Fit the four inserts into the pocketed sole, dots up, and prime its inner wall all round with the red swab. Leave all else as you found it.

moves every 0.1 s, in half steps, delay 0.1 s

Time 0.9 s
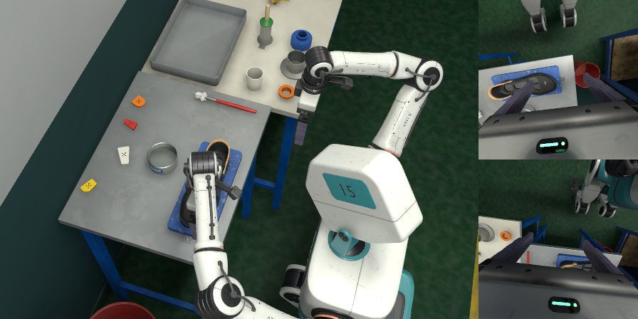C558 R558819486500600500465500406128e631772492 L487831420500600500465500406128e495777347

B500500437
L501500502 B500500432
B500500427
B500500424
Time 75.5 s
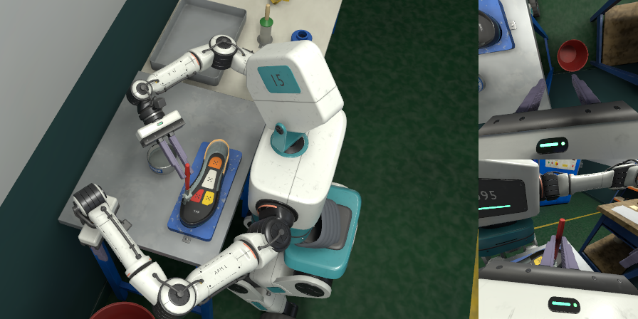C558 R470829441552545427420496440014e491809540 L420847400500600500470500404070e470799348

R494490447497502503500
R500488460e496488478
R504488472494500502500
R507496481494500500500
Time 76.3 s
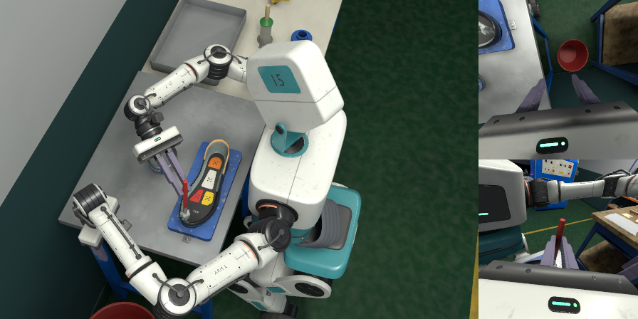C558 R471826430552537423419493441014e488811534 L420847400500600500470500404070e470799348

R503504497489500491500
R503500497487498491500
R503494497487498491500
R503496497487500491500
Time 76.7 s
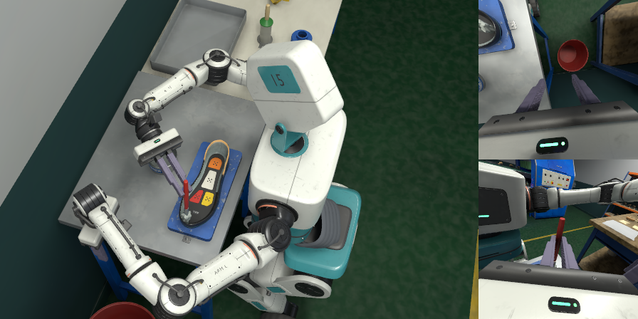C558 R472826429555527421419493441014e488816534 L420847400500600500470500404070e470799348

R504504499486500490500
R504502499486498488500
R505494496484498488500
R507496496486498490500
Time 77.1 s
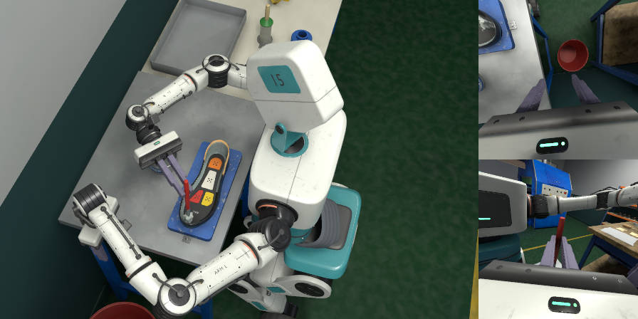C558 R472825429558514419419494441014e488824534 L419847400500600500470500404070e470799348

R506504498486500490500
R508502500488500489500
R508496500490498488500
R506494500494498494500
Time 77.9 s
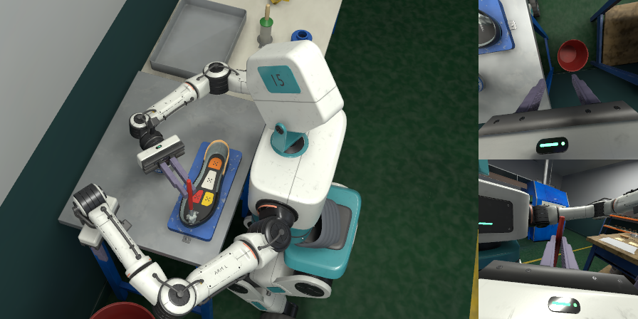C558 R474825429559501419419496441014e489831535 L420847400500600500470500404070e470799348

hold
R504504501499500496500
R509508502498500494500
R511506503498500492500
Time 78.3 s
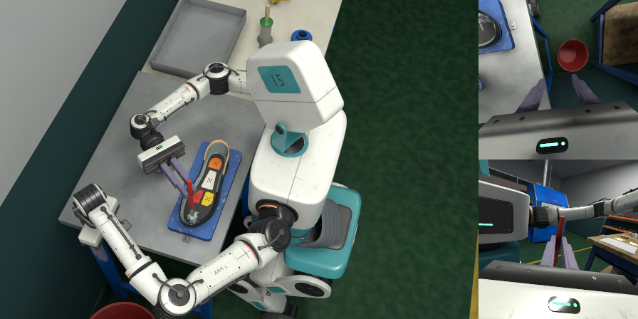C558 R475826429559499419419497441014e489832536 L420847400500600500470500404070e470799348

R514498504498498492500
R514500506496498495500
R516506510496500495500
R520508517496500495500e512512526
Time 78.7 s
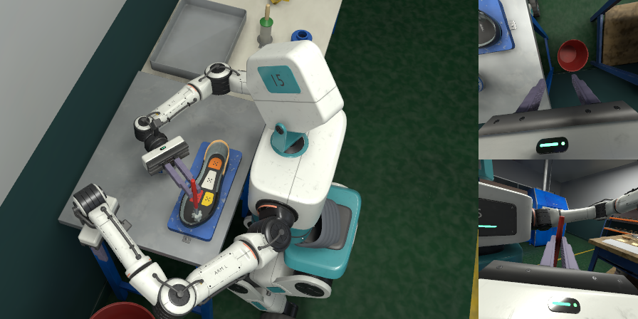C558 R478826430559494419419500441014e491835538 L420847400500600500470500404070e470799348

R525508522496500493500e513512529
R526506523496500493500
R522506525496498493500
R518504526498498492500
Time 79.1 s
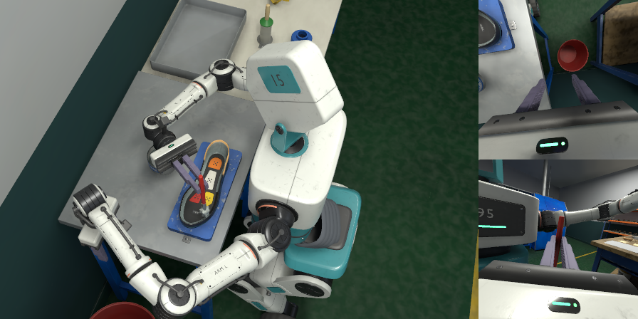C558 R483828436558489420419501441014e494838545 L420847400500600500470500404070e470799348

R516504524498498494500
R514504525499498496500
R513504528499500496500
R512502534501500496500
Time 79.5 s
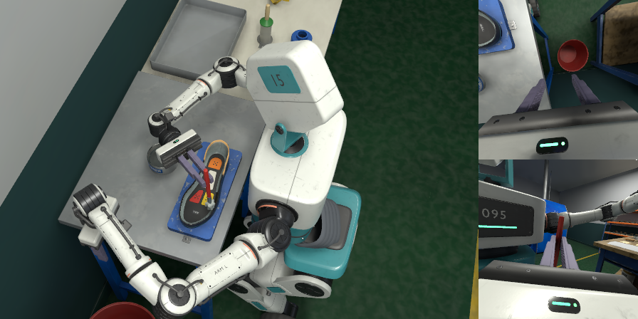C558 R486829441558487420419503441014e498840551 L419847400500600500470500404070e470799348

R513500544
R513500557501498496500
R510500566498498494500e532498543
R503500572495498489500e533502540
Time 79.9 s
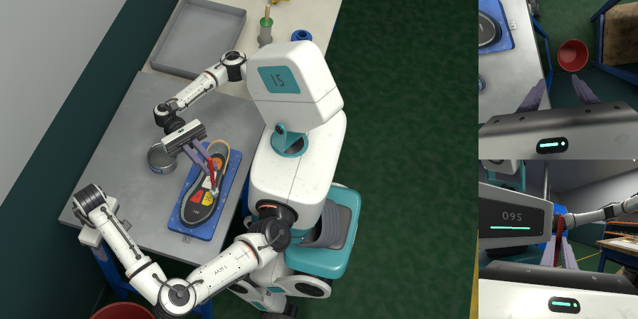C558 R489829453558485420419505441014e504841559 L420847400500600500470500404070e470799348

R498500576493498485500
R496502576492498481500
R499500571491500484500
R501492544498500499500
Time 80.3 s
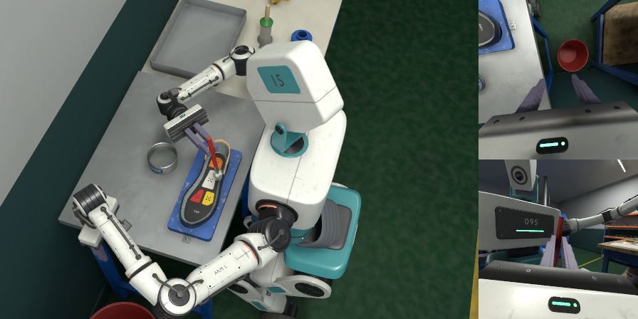C558 R488829470555474421420510441014e512844567 L419847400500600500470500404070e470799348

R502482514504498513500
R502460499505498517500
R503442497505500515500e491460505
R505434496502502514500e497456509
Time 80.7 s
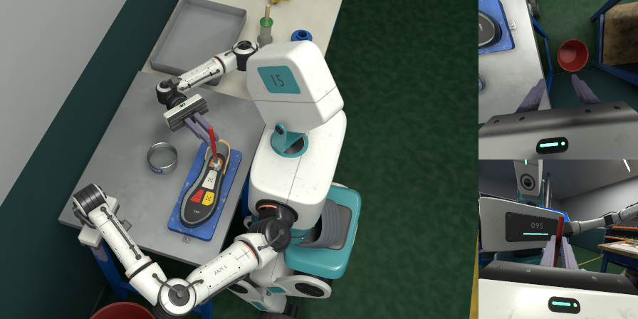C558 R489821472558483421420504440014e511837568 L419847400500600500470500404070e470799348

R505434496501502510500e495460506
R504438499e494468502
R502442501501500502500
R504442513508496506500
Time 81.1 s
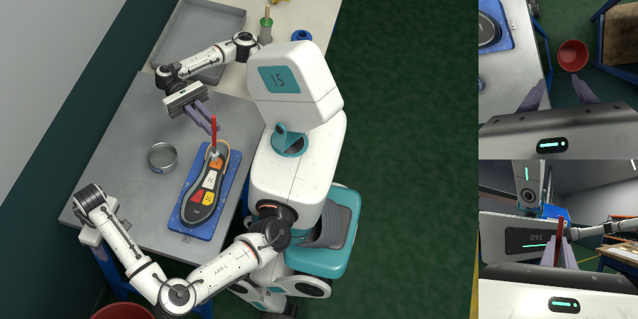C558 R490807471559487420419500441014e510830569 L420847400500600500470500404070e470799348

R511448528516492512500
R521494548525486522500
R526546565534482529500
R526570573538480535500e511462509
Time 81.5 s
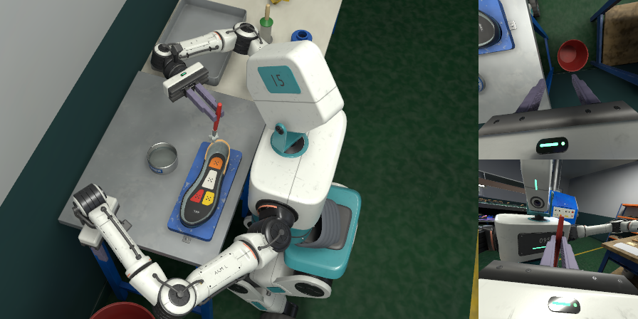C558 R494806481566511426425500434014e510820570 L420847400500600500470500404070e470799348

R525574576536478537500e516462512
R525574576534478538500
R523574577535478540500
R521572577533478540500
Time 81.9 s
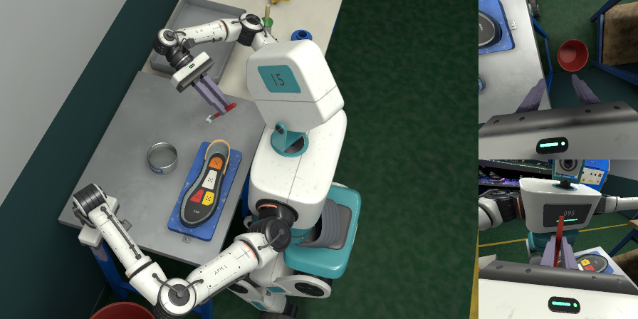C558 R499822498568548444437500423014e514813573 L420847400500600500470500404070e470799348

R519570578531480541500e539470524
R519570576530480543500e553462530
R517566576528478544500e560470532
R515566577526480544500e568472532
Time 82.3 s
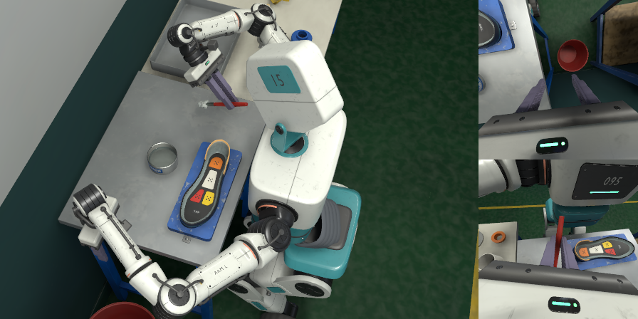C558 R503837515553578469450499413014e525807579 L420847400500600500470500404070e470799348

R513566578524480545500e583472533
R513564576523480547500e590492533
R512562574520480546500e591518533
R510564566517482543500
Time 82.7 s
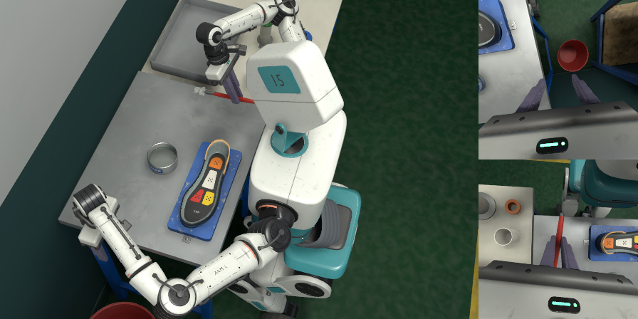C558 R506852532525596490464500407014e545806586 L420847400500600500470500404070e470799348

R508562554513484536500
R504550532508490520500
R501534510
R498520501
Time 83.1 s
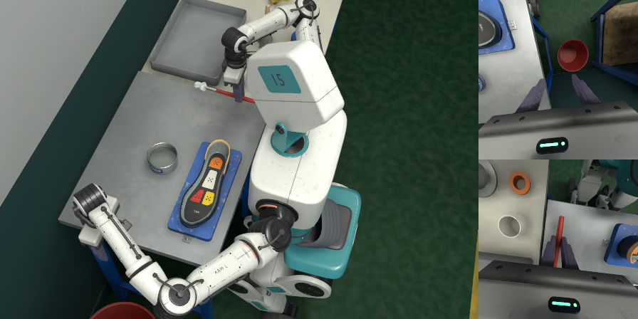C558 R507863540509600498471500404014e557812589 L420847400500600500470500404070e470799348

R500510500
hold
hold
hold
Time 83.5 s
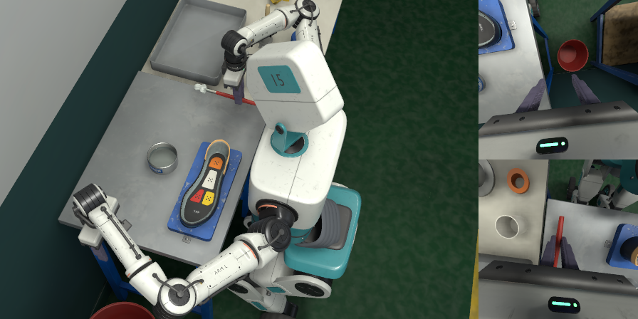C558 R507865540509600498471500404014e557813589 L420847400500600500470500404070e470799348

R500498500501500502500
hold
R500500500
hold
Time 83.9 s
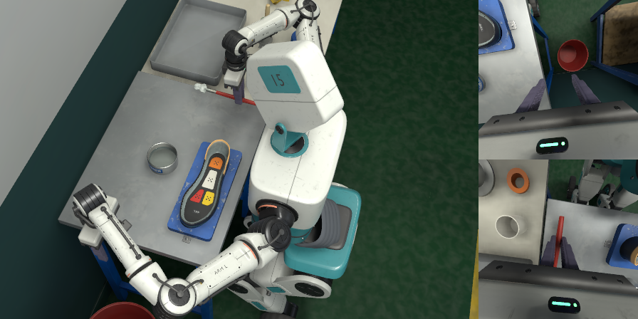C558 R507864540508600498471500404014e558813589 L420847400500600500470500404070e470799348

hold
R500514500
R500530500
R500542500
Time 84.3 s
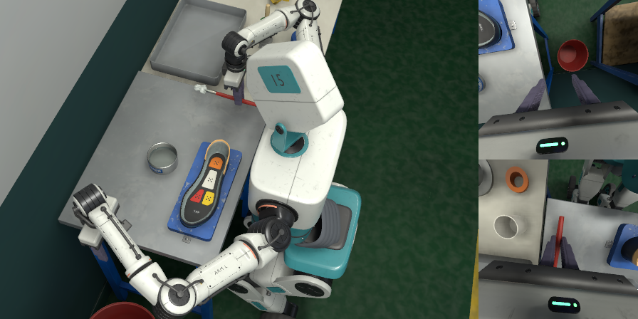C558 R507868540508600498471500404014e558814589 L420847400500600500470500404070e470799348

R500544500
R500534500
R500522500500500500520
R500510500
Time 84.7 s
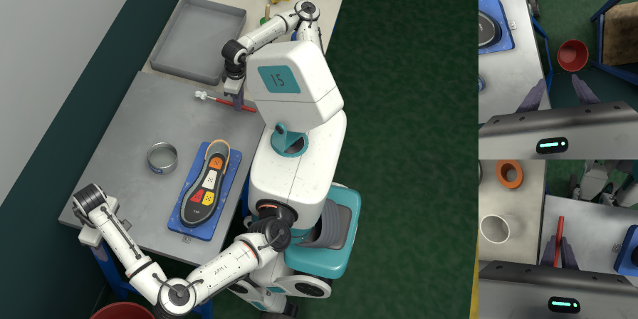C558 R507875540509600498471500404014e559816590 L420847400500600500470500404070e470799348

hold
R500500500
hold
hold
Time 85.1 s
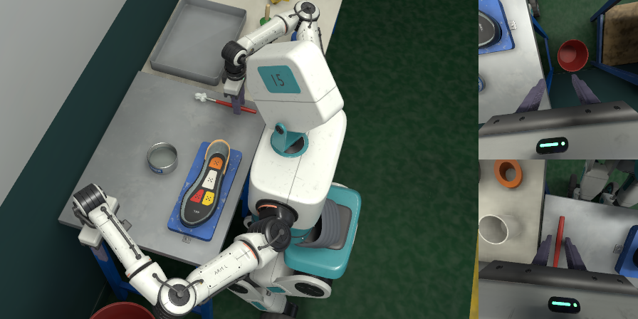C558 R507876540509600498471500404034e559816590 L420847400500600500470500404070e470799348

R500478500
R500452500498500501536
R500428500e497472497
R500412500
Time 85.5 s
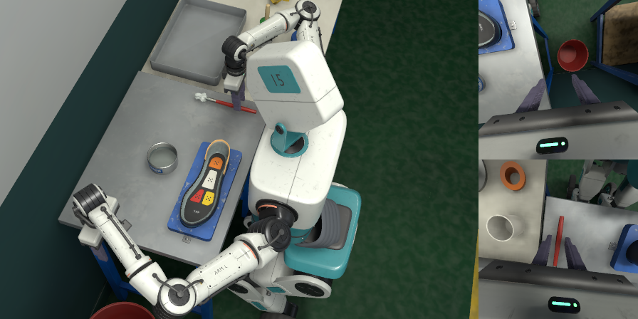C558 R507866540508600497471499404038e559813589 L420847400500600500470500404070e470799348

R500408500
R500416500
R500436500
R500460500
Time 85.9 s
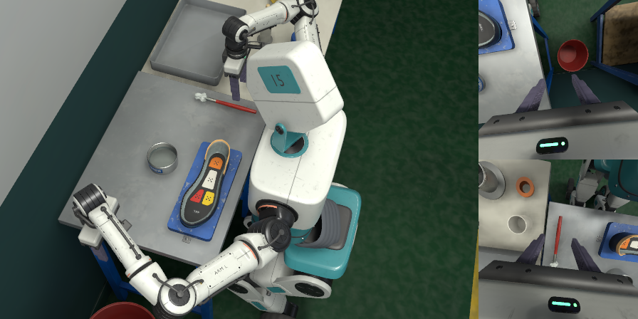C558 R507848540508600497471499404070e555807588 L420847400500600500470500404070e470799348

R500482500
R500494500
hold
hold
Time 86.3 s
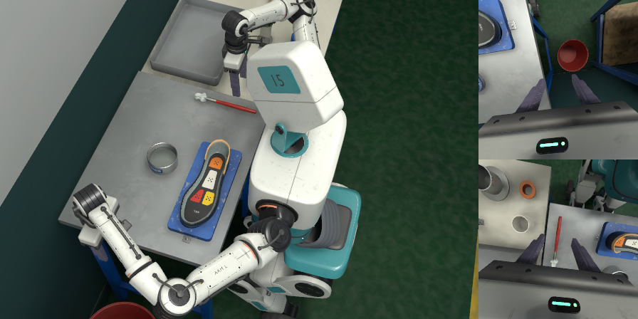C558 R507846540508600497471500404070e554806588 L420847400500600500470500404070e470799348

hold
hold
hold
hold
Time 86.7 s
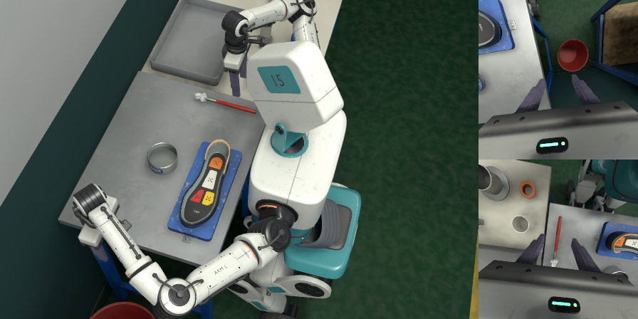C558 R507846540508600497471500404070e554806588 L420847400500600500470500404070e470799348

hold
hold
hold
hold
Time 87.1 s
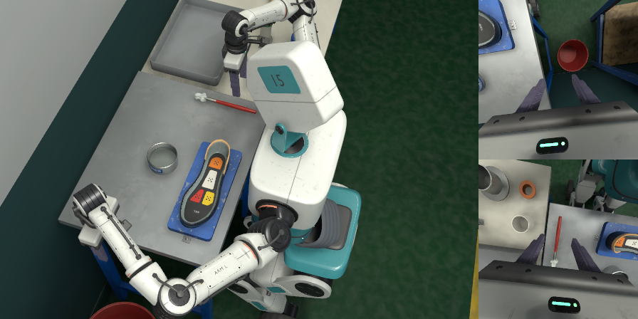C558 R507846540508600497471500404070e554806588 L420847400500600500470500404070e470799348

hold
hold
hold
hold
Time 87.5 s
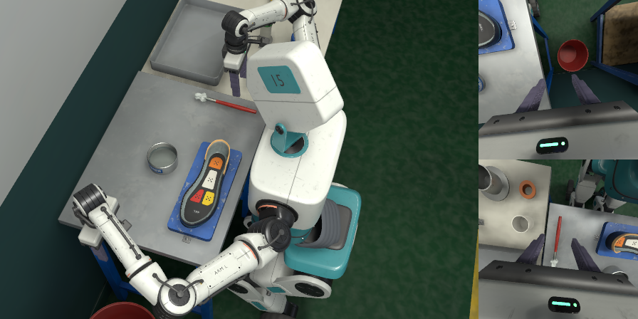C558 R507846540508600497471500404070e554806588 L420847400500600500470500404070e470799348

done
